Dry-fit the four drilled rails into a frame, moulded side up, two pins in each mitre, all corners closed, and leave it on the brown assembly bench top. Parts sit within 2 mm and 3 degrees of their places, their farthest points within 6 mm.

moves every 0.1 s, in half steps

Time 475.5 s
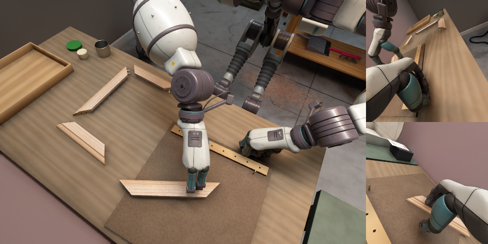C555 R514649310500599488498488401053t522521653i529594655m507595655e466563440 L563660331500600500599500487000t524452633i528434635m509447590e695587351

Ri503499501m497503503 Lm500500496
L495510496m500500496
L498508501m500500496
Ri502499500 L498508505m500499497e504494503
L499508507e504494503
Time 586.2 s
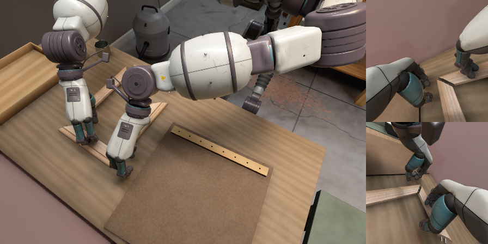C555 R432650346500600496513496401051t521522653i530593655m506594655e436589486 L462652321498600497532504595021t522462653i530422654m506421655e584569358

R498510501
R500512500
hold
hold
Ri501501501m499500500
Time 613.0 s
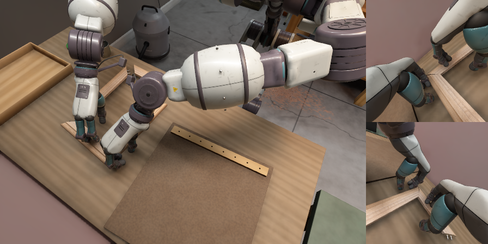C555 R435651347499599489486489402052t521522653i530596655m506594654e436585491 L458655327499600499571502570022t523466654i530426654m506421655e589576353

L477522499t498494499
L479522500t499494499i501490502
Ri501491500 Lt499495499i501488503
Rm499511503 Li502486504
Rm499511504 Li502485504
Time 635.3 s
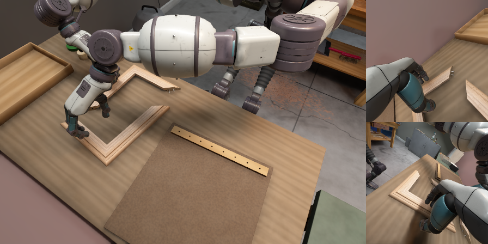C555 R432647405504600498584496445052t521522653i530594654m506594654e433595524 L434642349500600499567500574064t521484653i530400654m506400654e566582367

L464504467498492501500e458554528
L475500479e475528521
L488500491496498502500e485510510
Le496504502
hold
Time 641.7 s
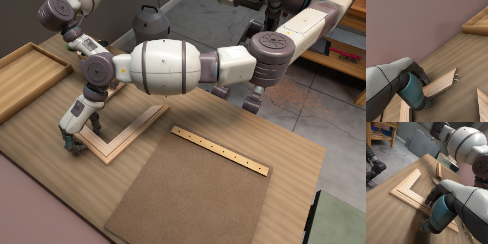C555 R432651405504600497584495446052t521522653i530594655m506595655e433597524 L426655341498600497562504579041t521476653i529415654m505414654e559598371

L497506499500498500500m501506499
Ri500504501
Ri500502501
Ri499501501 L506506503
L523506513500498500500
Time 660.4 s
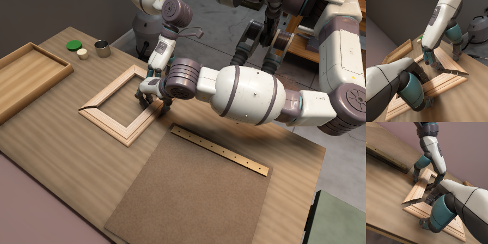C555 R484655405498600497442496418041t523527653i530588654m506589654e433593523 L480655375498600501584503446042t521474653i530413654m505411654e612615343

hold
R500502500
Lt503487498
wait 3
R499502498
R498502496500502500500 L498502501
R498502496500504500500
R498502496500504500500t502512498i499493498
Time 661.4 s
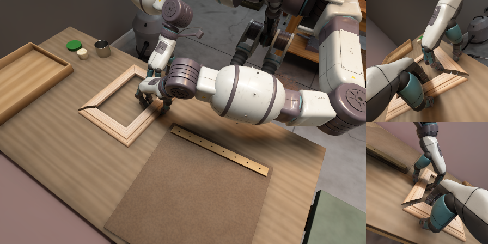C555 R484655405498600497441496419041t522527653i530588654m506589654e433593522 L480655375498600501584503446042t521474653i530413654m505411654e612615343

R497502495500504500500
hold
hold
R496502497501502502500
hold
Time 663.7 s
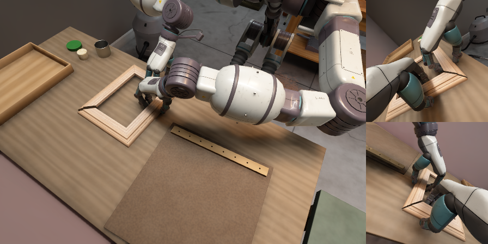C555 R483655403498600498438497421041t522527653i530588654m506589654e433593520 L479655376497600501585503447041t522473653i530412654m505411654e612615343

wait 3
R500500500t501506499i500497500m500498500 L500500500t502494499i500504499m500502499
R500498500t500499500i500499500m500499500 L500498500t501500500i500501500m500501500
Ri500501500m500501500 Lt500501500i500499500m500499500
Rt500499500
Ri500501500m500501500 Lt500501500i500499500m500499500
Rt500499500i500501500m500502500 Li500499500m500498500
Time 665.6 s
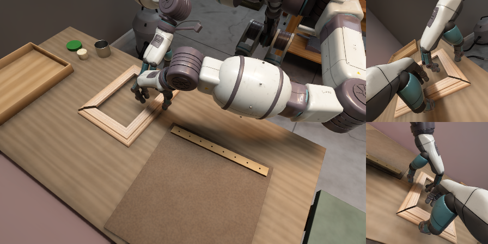C555 R480646403497600497439496421059t522518653i530598654m506598654e433589522 L479646374497600501589503454059t521482653i530403655m505402654e613609342

R407490480501488497500t500510500i500492500m500492500 L492490461501446497500t500491500i500509500m500508500
R390502478501486497500t500511500i500490500m500490500 L491502455500438500500t500489500i500510500m500510500
R388504479499486498500t500510500i500489500m500489500e503510535 L493502454498436501500t500490500i500511500m500511500
R390502478500488500500t500509500i500490500m500489500e501506527 L494500455498436501500t500491500i500511500m500511500
R390500478498488501500t500509500i500491500m500494500e500506516 L494498455500436500500t500491500i500506500m500505500
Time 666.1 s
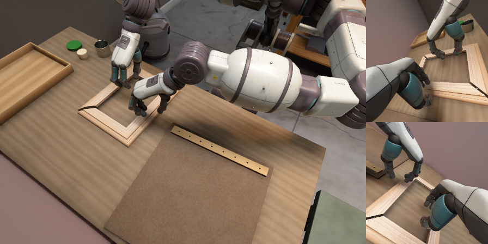C555 R453645396499600498449498414030t522532653i530583654m506583654e434591532 L477644363498600501600502507030t521468653i530417655m506417654e617601341

R390504478500486500500t500502500i500499500m500499500e500508509 L494502455499436498500t500497500i500505500m500505500
R389502477500486500500t500498500i500501500m500499500e497502499 L493502454497436499500t500498500i500503500m500503500
R392502477498488501500t499500500i500498500m500496500e498500492 L492500456497438499500t500501500i500501500m500501500
R397502479498490501500t500501500i500501500m501500500 L495502457499440498500t500497499i500503499m500501499
R411504483t500507499i500497500m500499500 L495500457497452499500t500500501i500501500m500501500
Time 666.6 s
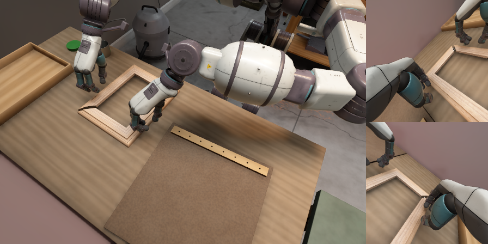C555 R425645390500600499459499409023t521535653i530579654m506579654e434592530 L476645351498600501580501560021t522463653i530423655m506422654e612597342

R428506485498498501500t500501500i500499500m500499500 L494504460497466499500t500501500m500500501e479488507
R450508488t500501500i500501500m499500500 L494508464497482499500t500497499i500503499m500501500
R469506494t500504499i500498499m500498499 L496508472t500498500i500499500
R486504499t500500501i500499500m500499500 L499508485t500497499i500501499m500502499
R495498498t500501500i500499500 Lt500493499i500503499m500503499
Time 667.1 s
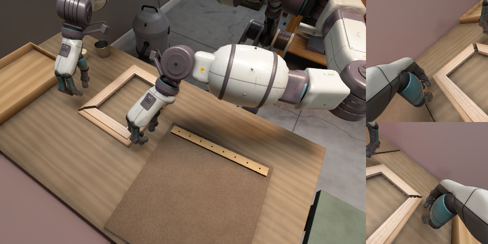C555 R412647388500600498460498408017t522540653i530578654m506578654e433593527 L475646343499600499570502572018t522461653i530424654m506423654e609596343

Rt500505499i500497500m500498500 Lt501489497i500507498m500504499
Rt500499500i500501500m500499500
Rt500498500i500500501 Lt499506502i500495502m500498501
Rt500497501 Lt499509503i500493502
hold
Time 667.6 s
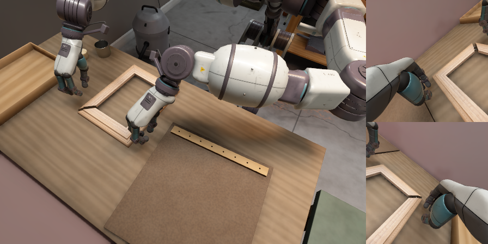C555 R412647387499600498460498408018t521539653i530578655m506577654e433593527 L475646343498600499570502571014t521458653i530425654m506424654e609596343

hold
Lm500499500
hold
R500504500 L498504501
R504518498502498499500 L496516505
R506534494502496499500 L491532509
R504538495 L493536508
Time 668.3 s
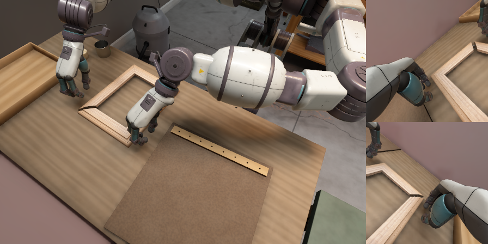C555 R413650387500600499461499408018t521539653i530578655m506577654e433594526 L474649344498600499570502571018t521461653i530423654m506423654e608598343

R501534497 L497532504502502499500
R500522500 L500522500
R503514501 L500514500500500500500
R504510500 L496510502
R507508496 L494508506e492496502
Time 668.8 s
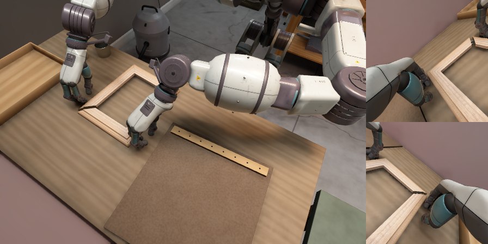C555 R414655387500600499462499408017t521539653i530578655m506577654e433596526 L473655345499600499570501571018t521461653i530423654m506423654e607602343

R510510492e500492496 L489508506
R510510492e500492496 L489508506
Rt503499500e500498496 Lt502501500
R503510496i501500499
Rt504498500 Lt503501500
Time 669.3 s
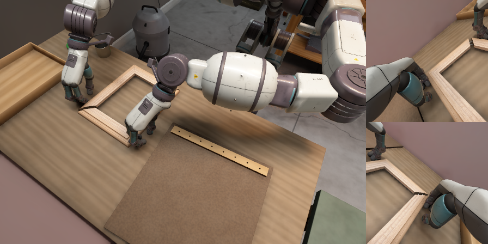C555 R415655386500600499461499408017t520539653i529577654m506577654e433594525 L472655345499600499570501571018t520461653i530424654m506423654e606600344

L496508502
hold
Rt504499501i501501501 Lt503501501
Li501498501
hold
Lt504501501
Ri500502501
hold
R504510495500496500500 L496510505500504500500
R505512493500494500500t502500501 L495510507500506500500t503501500i500497500
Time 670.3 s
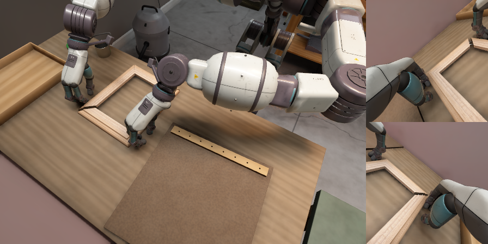C555 R415655386499600499463498407018t522538653i529576655m506577654e433595525 L472655345499600499571501570018t522461654i530424655m506423654e606600344

R508512493500502500500i501503501 L492510507500498500500
R511512494502508499500 L489510506500492500500i500497501
R509514491500500500500 L489510508500500500500i501497501
R507514487499490498500 L491510512500510500500
R510514490499496498500t502500500i501504501 L488512511501504502500
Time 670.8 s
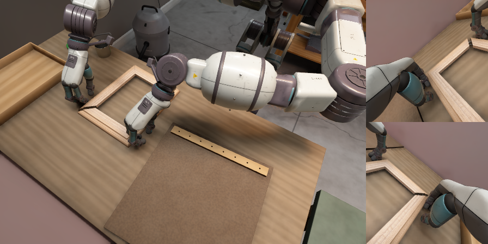C555 R415655385499600499462499407018t523538654i529575654m506577654e433595524 L472655346499600499571501571018t523461653i529424654m506423654e605601344

R513514491500506500500 L485512510501494502500t500501500i502496501
Rt501501499i502505500
R510514490499496498500i503506500 L489512513502504499500
R509514488i503506501 L491512512502508499500t501500500i503494502
R509514488499494498500i503506502 Li503494502
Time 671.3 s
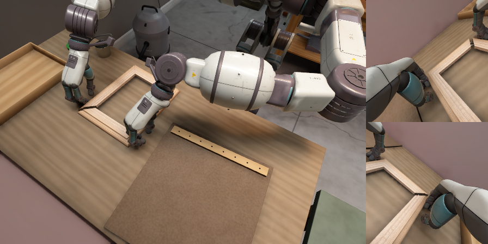C555 R415655385499600500460499409018t522538653i529575653m506577654e433595524 L471655346499600498569502572018t523462653i529425654m506423654e604601344

Lt499499500
Ri504507502 Li504493502
Rt500502499i504508502
Rt500502500 Lt499500500
Ri504509503
Rt499502500 Li504492502
hold
Ri504510503 Li504492503
Rt499501500 L487512514503506501500
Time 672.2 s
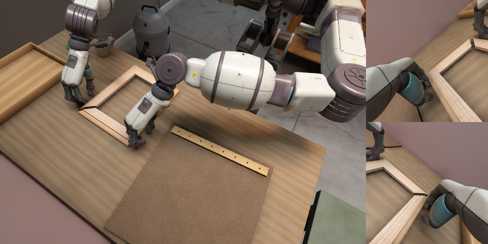C555 R415655385499600499460498409016t522539653i530575654m506577654e433595524 L472655346499600498569502573018t522461653i530424654m506423654e605601344

R513514486499490498500t499501500i504511502 L486514517503510501500i504491503
R514514483499488498500t499500500i504512502 L487514518502512499500
R517516486501498497500 L482516517502504499500
R518516488501508497500t499501500i503511502 L478516514504494500500
R519516485499498498500 L480516518504502500500i504490501
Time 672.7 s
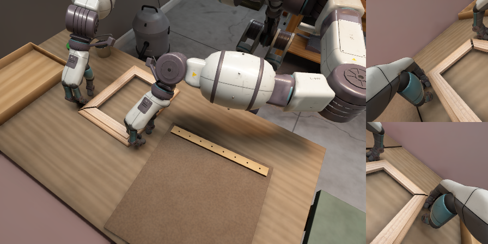C555 R416655385499600499458498409017t520540653i530577654m506577654e433595524 L471655346499600498567502574017t522461653i530426655m506423654e604601345

R516516480501484497500i503511502 L485516522502516499500i504488502
R517518481501492497500t501499500 L483518519502510499500i504488502
R520518487499506498500i504511503e500496491 L478518514504496500500e481500506
R520518487499502498500i505511503 L479518516504498500500i504489502
R516518484501490497500t502500500 L482516517503508501500i504488503
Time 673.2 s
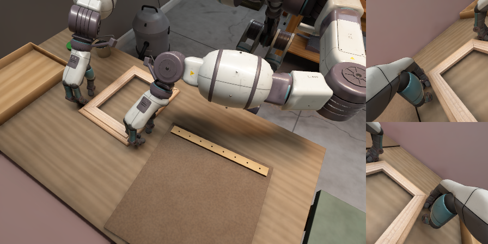C555 R416655385498600498456498410018t520539653i529578655m506577654e433594524 L471655347499600498567502575018t520462653i530425654m506423654e603600345

L484516516503512501500
Rt501500500 Li505487503
Lt502499500
Ri506511503 L482518517
Li505487503
Rt501500501
R518518483 Li505486503
hold
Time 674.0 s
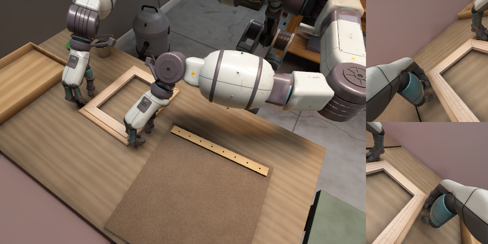C555 R416655384498600499458498409017t522539654i529577655m506577654e433594524 L471655347499600498568502573018t521461653i529424654m506423654e604600344

Ri506511502
hold
R516518484 L484516516i506485503
R510516490t501499499 L491514512
R504514495i506511502 L497512506
R498510501t500499499 L503508501i505486503
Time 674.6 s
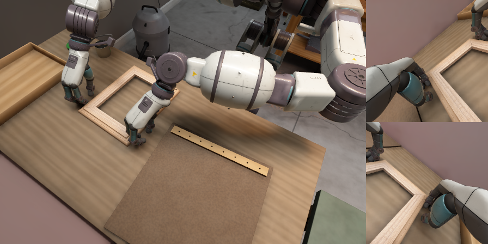C555 R415655385498600499459498409018t523539653i531578655m506577654e433594524 L472655347499600498569502572019t522461653i531422655m506423654e605601344

R493506504t499500500 L508504498t499500500
R490500503 L507500496i504490502
R490496503i501505501 L506496494i501495501
Ri499501500 L504496495i499500501
Ri497496499 Li497505500
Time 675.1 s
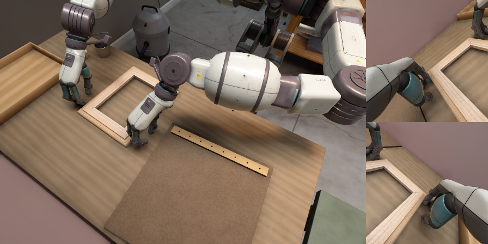C555 R413655386499600499461499408023t522539653i535586657m506577654e433595525 L474654345499600499570501571024t521461653i534411657m506423654e608601343

Ri496492498 Li496510498
Ri496492498 Li497510497
R500500500i498495499
hold
R501500502 L501500502
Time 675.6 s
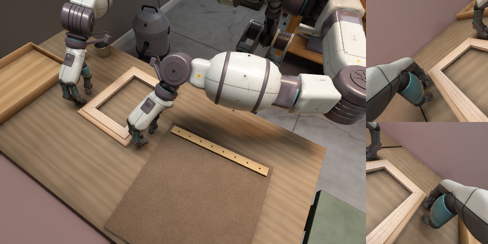C555 R413654386499600499461499408018t522539653i530578654m506577654e433595525 L474654345499600499570501571018t521461653i530423655m506423654e608601343

R508496511 L508496511
R518490524 L517490523
R530486543 L528486539e518486495
R541486558 L538486557e524484494
R552492574 L551492572e524490494
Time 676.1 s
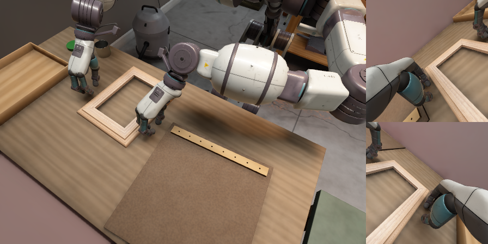C555 R420652396499600499461498408018t522539653i530577654m506577654e434595534 L480651355498600499570502571018t521461653i530423655m506423654e611598342

R560498584 L559498582499502498500e526498493
R562502589 L562504587e526498493
R563502586499500498500 L560504584502502499500e520498496
R555502575 L552502574502502499500e512498498
R544504560 L542502559501502497500e506498499
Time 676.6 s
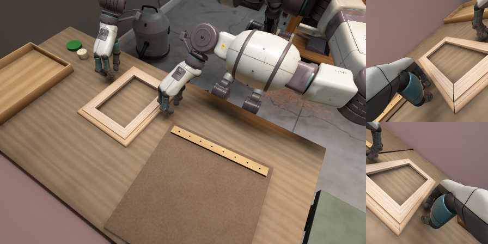C555 R435652418499600497461497408018t522539653i530577654m506577654e440599557 L495651377498600498572503570018t521461653i530423655m506423654e618598341

R529502541 L529502541e506496499
R519502526 L518504524e502498499
R509504513 L509504513e500496500
hold
hold
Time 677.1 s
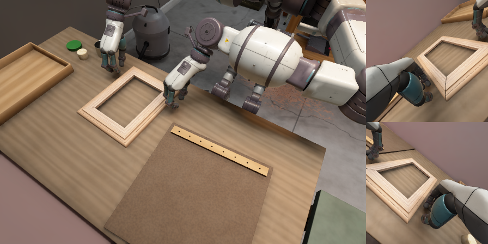C555 R439652423499600498461498408018t522539653i530577654m506577654e443599564 L499652381499600498572502569018t521461653i530423655m506423654e618597341

R500502500
hold
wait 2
R503508501 L500508500500502500500
R505516502 L498514501
R503518501 L498516501
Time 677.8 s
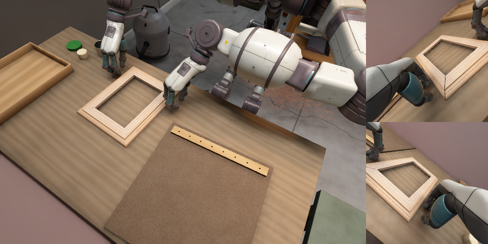C555 R439654423499600498461498408018t522539653i530577654m506577654e443600564 L499653381499600499572502569018t521461653i530423655m506423654e618598341

R502512499 L498512501
R504508498 L496510502
R507508496 L493508504
R510508492 L491506505
R510508492 L489508506t502501500
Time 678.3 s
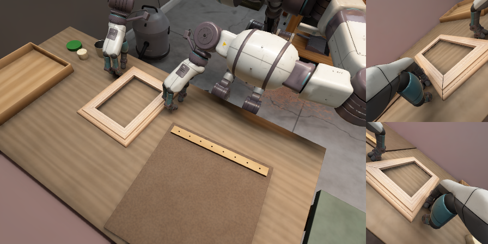C555 R441655423499600498461498408017t519539653i530577654m506577654e443600563 L497655382499600499573502569018t520461653i530423655m506423654e617599341

hold
R503508496500500500500t503500500 Li500499500
Rt503500501 Lt504500500
R504508498t504500501 Lt504500501
L496506505501502502500i500498501
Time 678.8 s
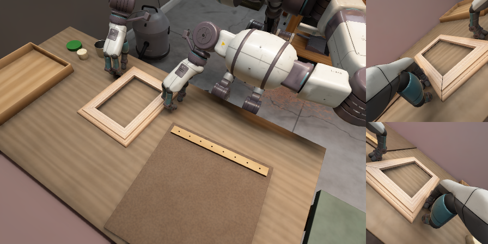C555 R441655422499600499461498408017t520539653i530576654m506577654e442600562 L497655382499600499572501569018t520461653i529424654m506423654e616599341

R504510495500496500500i500502501 L495508507501504502500t504500501
R507510492500494500500t505499501 L493508508501506502500
R511512494499502498500 L489510506500500500500i501498501
R512512498499508498500i501503501 L486510503500492500500
R512514493499500498500t505499500 L486512508500498500500i502497501
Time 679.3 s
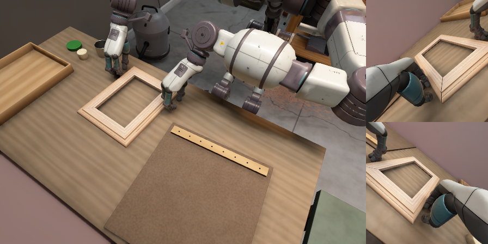C555 R442655422499600499459499409016t521540654i529576654m506577654e442600562 L496655383499600499571501570018t521462654i529426654m506423654e615600341

R509514488499490498500i502503501 L489512513501510502500t504500500i502495501
R513516491499496498500i502504501 L486514512501504502500
R518516492499506498500i502506501 L482514510501494502500i503494501
R517516493499504498500i503507501 L483514511501498502500i503493502e482500505
R513516491499494498500 L486514512501506502500t504499500i503492502
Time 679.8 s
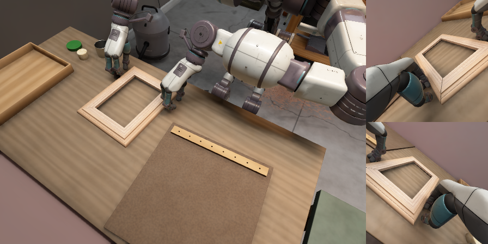C555 R442655422498600499457498410016t522539653i528575654m506577654e442600561 L496655383500600499570501571018t521462653i528426653m506423654e614600342

Ri503507502 L486514512501508502500i504491502
Rt502499500 Lt504499500i504490502
Ri504508502 Li504490503
Rt501499500 Lt503499500i505490503
Ri504509503 Li505489503
Ri505509503 Lt502498500
Rt500499501i505510503 Li506488503
Ri506510503
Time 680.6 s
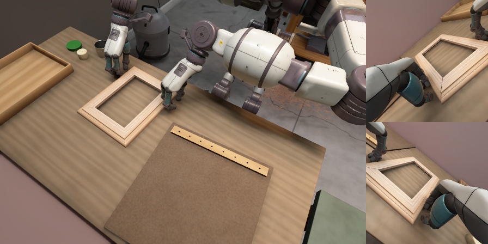C555 R442655422498600498458498409016t523539653i529575654m506577654e442600562 L496655383500600498571502571017t523462653i529426654m506423654e614599341

Rt499499501i506511503 Li506487503
Ri506511503 Lt501498500i506487503
R516516487t498499500i506511502 Lt500498500i506486503
R515516485501488497500t497498500i506512502 L484514516501512502500
R515518482i507512502 L485516518i507485503
R520518487498496496500t496499500i507513503 L480516513504504503500t499499500
R526518493498502496500 L474516510504498503500t498500500i507486503
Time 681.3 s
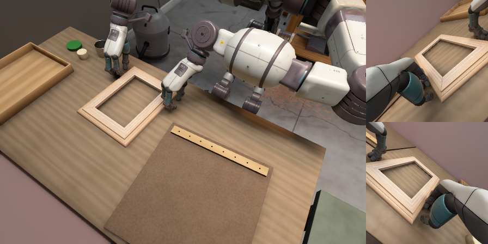C555 R442655422498600499459499409017t524538653i529574653m506577654e442599561 L497655383500600498572502570017t524460653i530424654m506423654e615599341

R523518487498494496500t496499500i507514503 L476516515502506504500t498500500i507485504
R519518480501484497500t497498500i507513503 L481518520501516502500t498498499
R523520483501488497500i507513503 L479518516502510504500
R527520487498498496500 L474520514504500503500i507485503
R526520486500492496500i507515503 L477520520504506500500t500501500
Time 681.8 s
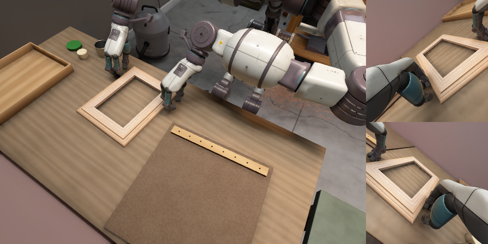C555 R442655422497600498456497410017t520539653i530575654m506577654e442600562 L495655382499600497569503572015t521460653i529427654m506423654e614600342

R522520479500482496500t499499501i508515503 L482518526504516500500i508481503
R522520479500484496500 L480520522i508481503
R525520484500492496500 L477520520504508500500i508482503
Rt499500500i508516503 L474520519504506500500i508482503
R525520484498492496500
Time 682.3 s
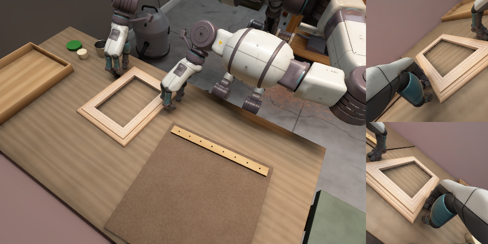C555 R442655422497600499457498410017t520539653i529576654m506577654e442600561 L496655382499600497570503571018t520461653i529425654m506423654e614600342

Li509481504
Rt500499500i509516503 Lt502500501i509480504
Rt501499501i509516504
Li509479504
hold
Rt502499500i509516503 Li510479503
Rt502498500
Ri509517503 L477520520t502501500
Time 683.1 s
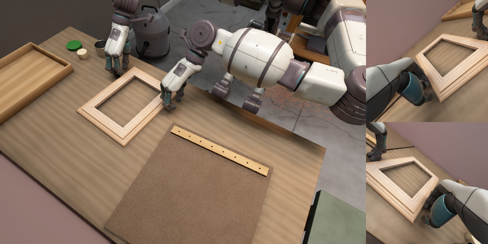C555 R442655422497600498457497410017t520539653i529576655m506577654e442600562 L496655382500600497570502571017t521461653i529424654m506423654e614600342

Lt503501500i510479504
R523520483 L479518516
R516518487t502499500 L484516513e497504499
R511514492i510517502e502500499 L490512508i510478503e504502498
R505510497 L496510505e508502498
R501506497i508516502 L498504501t499500500
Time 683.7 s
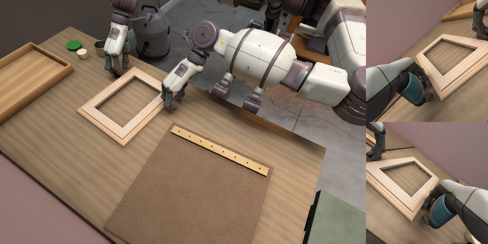C555 R441655423497600498458497409019t522538653i533579655m506577654e443600563 L497655382499600498571502570020t523461653i532420655m506423654e616599341

R498500501i508514502 L502500499503506501500t498500500i509483502
R495492503t499500500i506512502 L503490494i507487502
R491480505i504508501 L508478493i504493501
R492474507i501503500 L509474495i501498501
R496482505i497497500 L506484499i497506500
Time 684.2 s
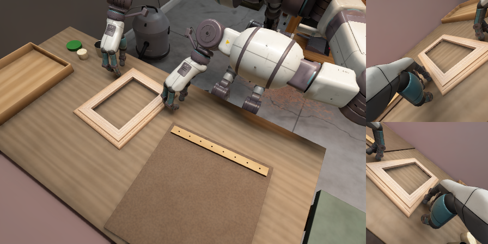C555 R439652424499600498461498408025t522538653i538591657m506577654e444600565 L499651380499600499572502569027t522462653i539406658m506423654e620598340

Ri493489498 L502496499i493515498
Ri494488498 Li494515497
Ri495491498 Li495510497
hold
hold
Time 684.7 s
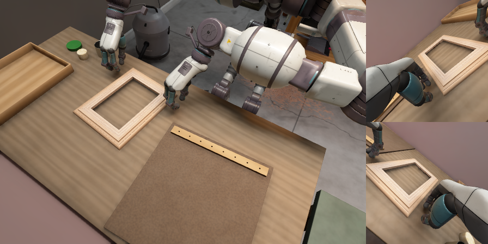C555 R439651425499600498461498408019t522538653i530578655m506577654e444600565 L499650380499600499573502569019t522462653i530422655m506423654e620597340

hold
hold
R500486500 L500484500
R500466500t500498500i500502500m500503500 L500464500t500502500i500498500m500498500e503474501
R502446504t500495500i500506500m500507500 L505444502t500505500i500495500m500494500e507462501
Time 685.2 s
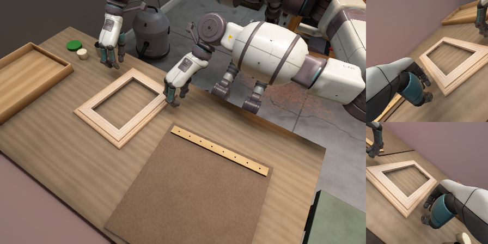C555 R439646425499600498461498408021t522537653i530579655m506578654e444600565 L499645380498600499573502569021t521462653i530422654m506422654e620595340

R504434507t500491500i500509500m500510500 L513432502t500509500i500491500m500491500e510458501
R510424515t500489500i500511500m500511500 L528422505t500511500i500490500m500490500
R516416525t500489500i500511500m500511500 L542416509t500511500i500489500m500489500
R520414532t500489500i500511500m500511500 L551418511t500511500i500489500m500489500
R522418531t500489500i500511500m500511500 L552420512t500511500i500489500m500489500e539452501
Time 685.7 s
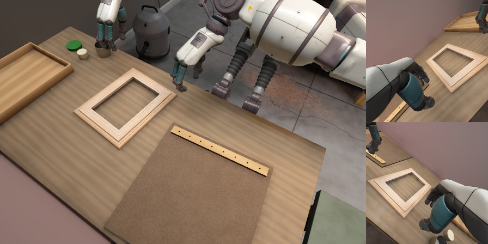C555 R442625431499600498461497408053t522522653i530595655m506595654e445598568 L509625382498600498573503569052t521478654i530405655m506405654e627585340

R519430526t500489500i500510500m500510500 L544430510t500511500i500490500m500490500
R514444522 L534444509
R509462516i500503500 L525464504
R505474509 L515476503
L507488501
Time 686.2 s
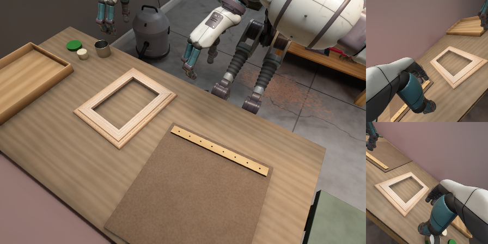C555 R445614435499600498461498408070t521513653i530603655m506603654e446597569 L516613384498600499573502569069t521487654i530398654m506397654e633577341

hold
R500500500
hold
hold
hold
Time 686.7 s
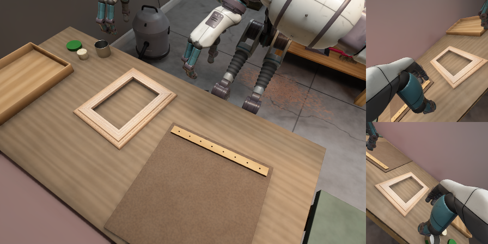C555 R445614435499600498461498408070t521513653i530603655m506603654e446596569 L517613384499600499573502569069t521487654i530398654m506397654e634577341

hold
hold
hold
hold
hold
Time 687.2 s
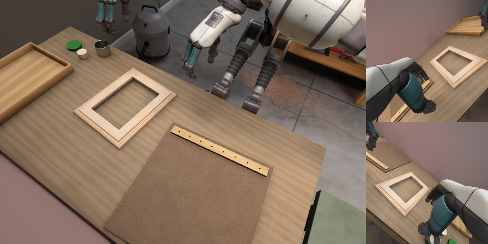C555 R445614435499600498461498408070t521513653i530603655m506603654e446596569 L517613384499600499573502569069t521487654i530398654m506397654e634577341

done
